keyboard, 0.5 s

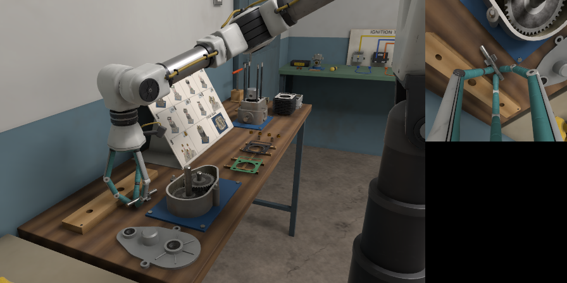R -201 435 707, -1 100 0, -17 0 -99, 12, tips 0 -12 199, 13 8 199, -10 5 198. Base. Camera 451, -1 37 93, 100 1 0

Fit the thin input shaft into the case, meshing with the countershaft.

> d2 r11 w1 q3 x12
